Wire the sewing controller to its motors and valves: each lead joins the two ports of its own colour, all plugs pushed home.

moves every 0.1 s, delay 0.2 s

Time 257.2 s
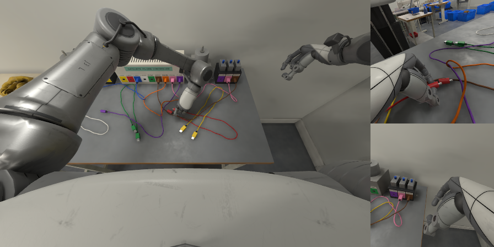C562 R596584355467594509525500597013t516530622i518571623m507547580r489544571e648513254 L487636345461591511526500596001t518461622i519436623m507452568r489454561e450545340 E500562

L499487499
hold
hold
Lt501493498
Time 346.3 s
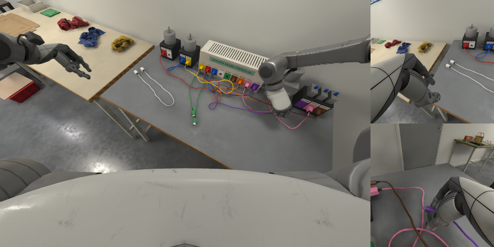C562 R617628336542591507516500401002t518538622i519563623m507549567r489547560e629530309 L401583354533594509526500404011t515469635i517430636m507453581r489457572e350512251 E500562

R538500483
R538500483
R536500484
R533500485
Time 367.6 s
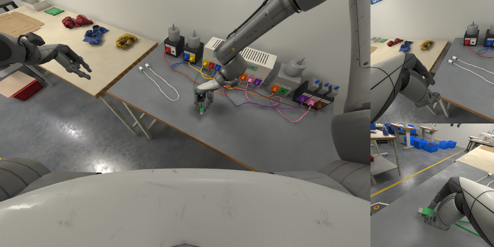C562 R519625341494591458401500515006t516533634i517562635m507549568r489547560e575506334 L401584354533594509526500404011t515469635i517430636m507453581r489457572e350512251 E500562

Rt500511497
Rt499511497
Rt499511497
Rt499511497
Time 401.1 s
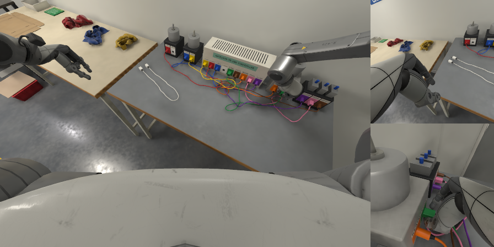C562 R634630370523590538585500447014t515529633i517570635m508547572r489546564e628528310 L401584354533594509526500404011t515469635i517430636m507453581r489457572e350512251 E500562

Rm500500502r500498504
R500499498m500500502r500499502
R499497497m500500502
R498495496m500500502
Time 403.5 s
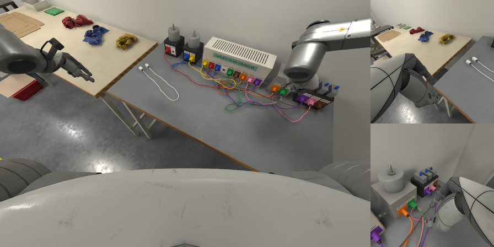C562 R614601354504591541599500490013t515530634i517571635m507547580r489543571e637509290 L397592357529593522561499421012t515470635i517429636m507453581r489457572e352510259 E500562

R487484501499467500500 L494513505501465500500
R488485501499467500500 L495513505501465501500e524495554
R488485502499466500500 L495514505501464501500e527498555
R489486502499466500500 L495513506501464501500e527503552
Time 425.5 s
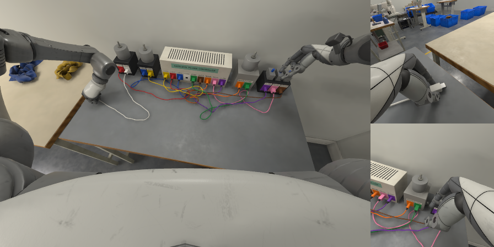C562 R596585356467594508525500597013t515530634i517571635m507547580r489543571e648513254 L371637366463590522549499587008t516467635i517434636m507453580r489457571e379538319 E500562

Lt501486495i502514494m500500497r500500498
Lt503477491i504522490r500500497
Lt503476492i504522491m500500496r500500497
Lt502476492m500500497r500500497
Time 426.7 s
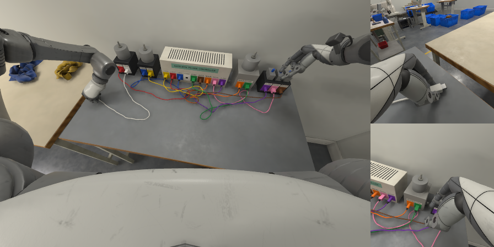C562 R596584355467594508525500597013t515530634i517571635m507547580r489543571e648513254 L371637366464590522549498587005t516466634i517438635m507453572r489456563e379538318 E500562

L500469499t503483495i502514495
L500466499t502489497i498509497m500499498r499499499
L500469499r499498499
L500481499t503489497i501511496
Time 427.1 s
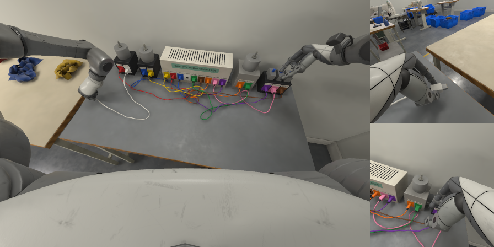C562 R597584355467594508525500597013t515530634i517571635m507547580r489543571e649513253 L371630365464591521550499587004t516465634i520437636m507452568r489455561e378533316 E500562

Lt503490497i502511496r500499500
Lt503490497
Lt503490497
hold
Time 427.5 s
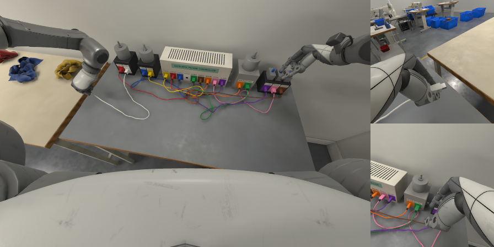C562 R597584355467594508525500597013t515530634i517571635m507547580r489543571e649513253 L371622365464591521550500587005t516465634i517436636m507451567r489453560e376528314 E500562

hold
L515494500500507500500
L531489502500514500500e511487507
L545488502500520500500t503488497
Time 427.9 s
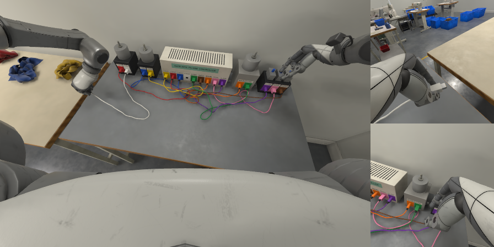C562 R597584355467594508525500597013t515530634i517571635m507547580r489543571e649513253 L371622365464591521550500586006t516465634i517436635m507451567r489453560e376528314 E500562

L551490502500522500500t503486496i502513496
L555492502500524500500t503483495i502516495
L556493502500524500500t504481494i503518493
L556494502500524500500t503480493i503521492
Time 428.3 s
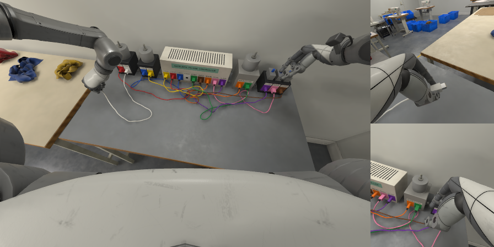C562 R597584355467594508525500597013t515530634i517571635m507547580r489543571e649513253 L391618367471591531573500568005t516465634i517436636m507451567r489453560e381523317 E500562

L557495502500524500500t504478492i504523490
L557496502500523500500i504522491e532494518
L557497502500522500500t504478492
L557498503500522499500t504478492
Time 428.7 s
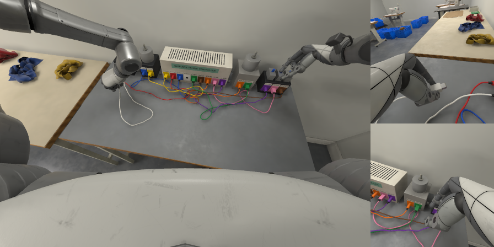C562 R597584355467594508525500597013t515530634i517571635m507547580r489543571e649513253 L415615369483590539592500539005t516465634i517437635m507451567r489453560e390520323 E500562

L558499503500522499500t503485495i502516494
L558499504500521499500t502491497i500510496
L558499504500518500500t502490497
L559500505500515500500t503488497i501511496
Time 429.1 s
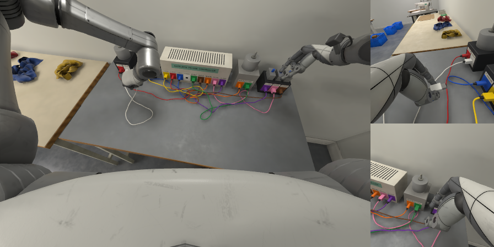C562 R597585355467594508525500597013t515530634i517571635m507547580r489543571e649513253 L440615371497591542600500508005t516465634i518436636m507451567r489453560e404518330 E500562

L560500506500511499500t503489497i501510497e548506513
L561501507500506499500t503487496i502512496
L561502508t503490497i502510497
L560505509t503488497i502513496
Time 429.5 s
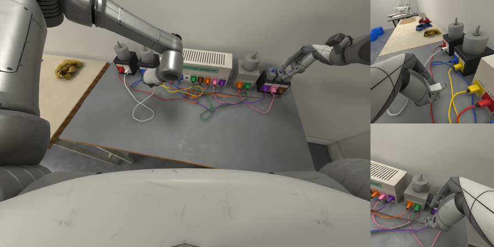C562 R596585355467594508525500597013t515530634i517571635m507547580r489543571e648513253 L466615373505591542599500488005t516465634i517436635m507451567r489453560e422519336 E500562

L557507511t503486496i502516495
L548511514501501499500t503483495i502518494
L537514518t503481494i503519493
L520519519t504478492i504521491m500500501
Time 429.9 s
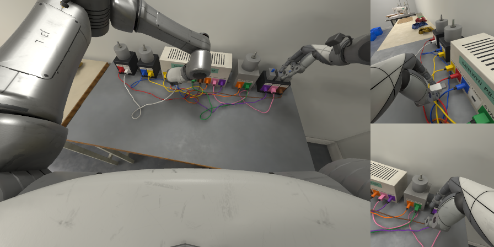C562 R596585355467594508525500597013t515530634i517571635m507547580r489543571e648513253 L491618378505591541599500488005t516465634i517436636m507451567r489453560e443526339 E500562

L505521518t504478492i504522491
L497519514t504478492
L495514509t504478492
L496507504
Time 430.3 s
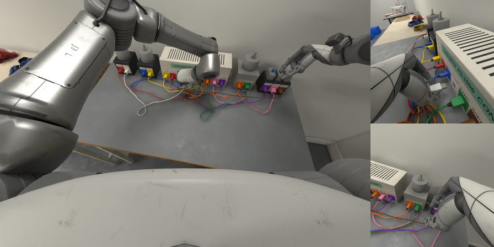C562 R596585355467594508525500597013t515530634i517571635m507547580r489543571e648513253 L498626386505591542599500487005t516465634i517437635m507451568r489453560e454534339 E500562

Lt503484495i503515494
Lt502490498i501510497
hold
L499500500
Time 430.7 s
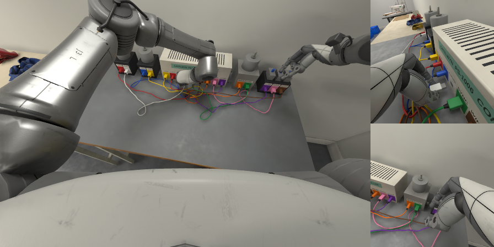C562 R596585355467594508525500597013t515530634i517571635m507547580r489543571e648513253 L498629388506591542599500487005t516465634i517436636m507451568r489453560e454538340 E500562

L500501503501499500500t502490497
L501502506502499500500
L501501506
L501500504
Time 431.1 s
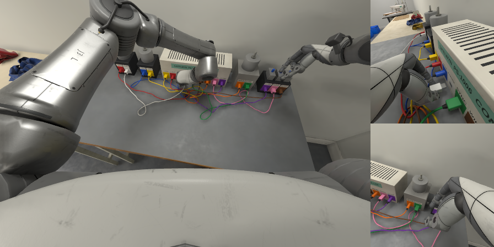C562 R596585355467594508525500597013t515530634i517571635m507547580r489543571e648513253 L498630389505590543599500488005t516465634i517436636m507451568r489453560e455538340 E500562

L500498503
L500498502
L500498501
L500499500
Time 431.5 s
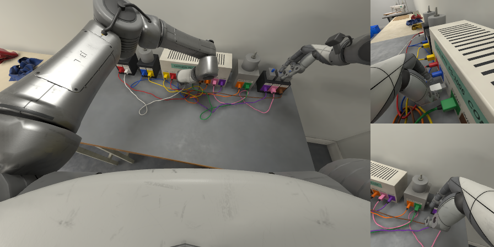C562 R596585355467594508525500597013t515530634i517571635m507547580r489543571e648513253 L498630391505590544599500488005t516465634i517436636m507451568r489453560e456539339 E500562

L498501500
L497503500
hold
L499500501
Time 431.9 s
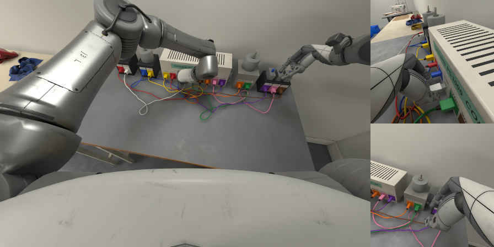C562 R596585355467594508525500597013t515530634i517571635m507547580r489543571e648513253 L498630392505590543599500488005t516465634i517436636m507451568r489453560e456539339 E500562

Lt502487496i502513495
L500498502t502484495i502515494
Lt502482495i503517494
Lt502480494i503519493
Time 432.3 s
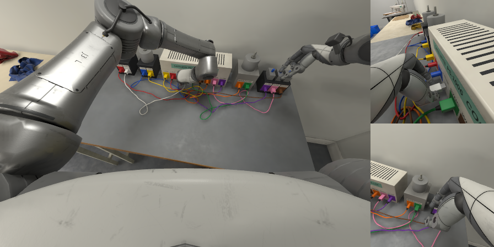C562 R596585355467594509525500597013t515530634i517571635m507547580r489543571e648513254 L498631392505590543599500488005t516465634i517436635m507451568r489453560e456540340 E500562

Lt503478492i504521492
Lt503477492i504522491
Lt503472489i505527488
Lt506460480i508540477r500501501
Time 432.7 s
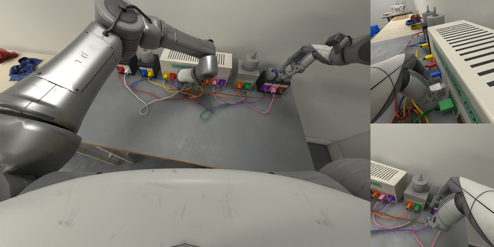C562 R596585355467594508525500597013t515530634i517571635m507547580r489543571e648513254 L499630393505590543599500488005t516465634i518436636m507451568r489453560e456540339 E500562

Lt506456476i509543473
L499499503t507455475i510544472
L500499506t507455475r500500499
L500498508t506456476
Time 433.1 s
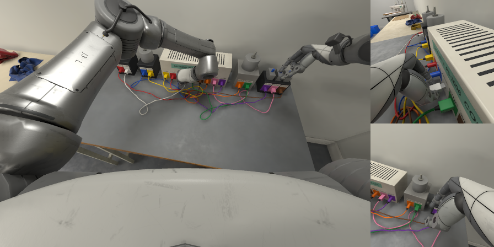C562 R596585355467594508525500597013t515530634i517571635m507547580r489543571e648513254 L499630393505590543599500488004t516464634i517437635m507451568r489454561e456540339 E500562

L500498509t506456476
L499499511t506457476
L499500511501499499500t506457476
L499501509t506456476
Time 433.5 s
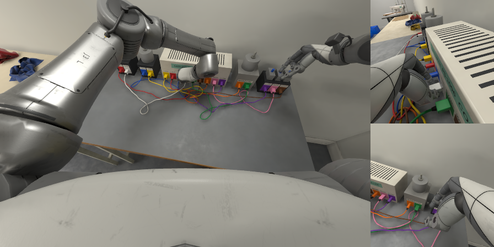C562 R596584356467594509525500597013t515530634i517571635m507547580r489543571e648513254 L499630395505590543599500488003t516463634i517436635m507451568r489454560e457540340 E500562

L498502507t506456475
L497504507t506456475
L497505507t506456475
L497503504t506456475
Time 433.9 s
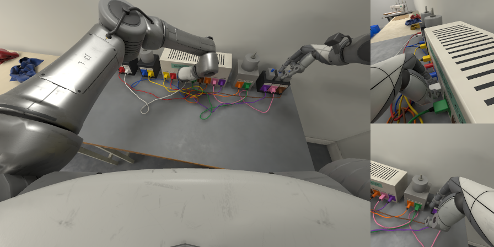C562 R596584356467594509525500597013t515530634i517571635m507547580r489543571e648513255 L499630396505590543599500488003t516463634i517436635m507451568r489454560e458541340 E500562

L497501501t506456475
L497501500t506456475
L498500500t506456475
Lt506456475
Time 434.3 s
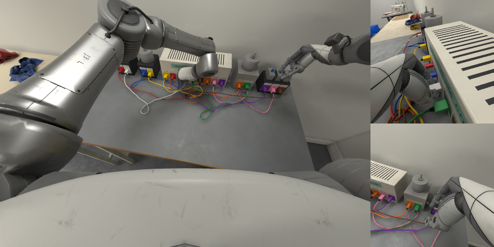C562 R596585356467594508525500597013t515530634i517571635m507547580r489543571e648513255 L499630396505590544599500488003t516463634i517436635m507451568r489454560e457541340 E500562

L498500500t506456475
Lt506456475
Lt506456475
L497500500500500500500t504465484i507536482
Lt501487496i502513496
Lt500500499i500499500
L498500500t500500499
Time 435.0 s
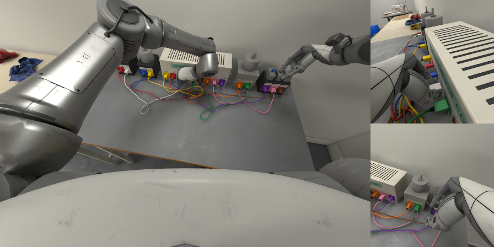C562 R596585355467594508525500597013t515530634i517571635m507547580r489543571e648513254 L499630395505590544599500488004t516463634i517436635m507451568r489454560e457540339 E500562

Li500499500
Lt500499500i500499500
Lt500501500i499497500
Lt499505500i499493500m500501503r500501503
Li499495500m500502505r500502506
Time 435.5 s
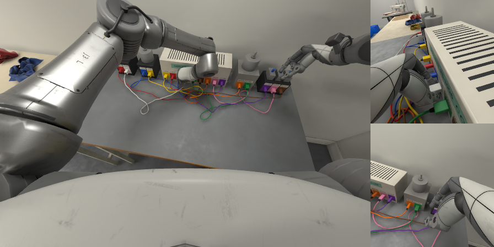C562 R596585355467594508525500597013t515530634i517571635m507547580r489543571e648513253 L499630395505590544599500488008t516466634i517434636m507451568r489454560e457540339 E500562

Lm500501508r501503507
Lt500500501r501502507
Lm499499504r500500505
Lm499500502r500500504
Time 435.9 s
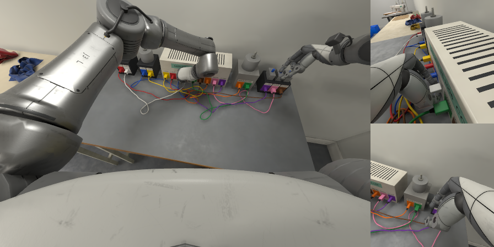C562 R596585355467594508525500597013t515530634i517571635m507547580r489543571e648513253 L499630395505590544599500488014t515471634i516428636m507453573r489456565e457540339 E500562

Lm500500502
L499499498m500500502
L499497497m500500502
L498494494m500500502
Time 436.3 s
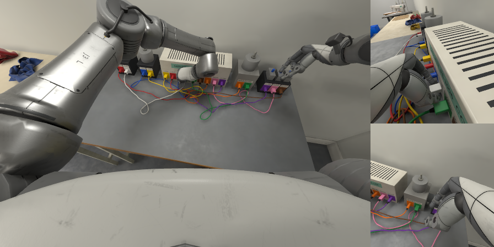C562 R596585355467594508525500597013t515530634i517571635m507547580r489543571e648513253 L499630395505590544599500488013t515470635i516428636m507453577r489457571e457540339 E500562

L498490490m500500502
L497487485
L497483480
L496480478
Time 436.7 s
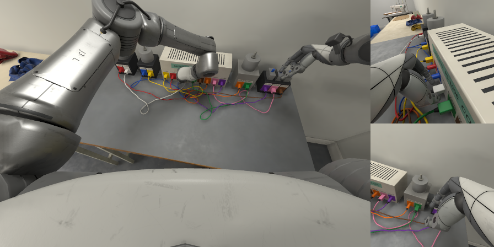C562 R596585355467594508525500597013t515530634i517571635m507547580r489543571e648513253 L499627392505590544599500488013t515470635i516428636m507453580r489457571e456538339 E500562

L497481480
L497486484
L498492491
hold
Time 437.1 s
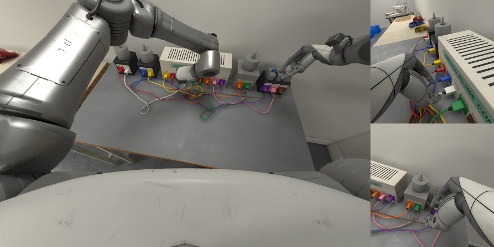C562 R596585355467594508525500597013t515530634i517571635m507547580r489543571e648513253 L498620384505590544599500488013t515470635i516428636m507453580r489457571e453531339 E500562

hold
hold
L490491489t500501500i500499500
L479482480t499504500i500496500
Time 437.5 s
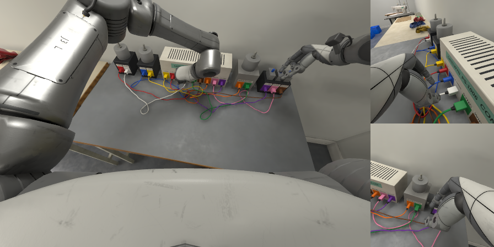C562 R596585355467594508525500597013t515530634i517571635m507547580r489543571e648513253 L498619383505590544599500488013t515470635i516428636m507453580r489457571e452529339 E500562

L467476474499500500500t499507500i500493500
L458476472498501500500
L449478472497501500500
L444480474497501501500
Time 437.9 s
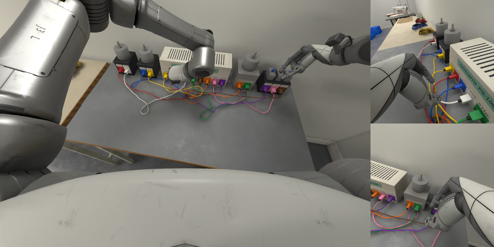C562 R596585355467594508525500597013t515530634i517571635m507547580r489543571e648513253 L488612375506590543599500488020t514475635i516423636m507453580r489457571e444523339 E500562

L441483477496501501500
L441486479496502501500
L445488481496501501500
L450490483496501501500
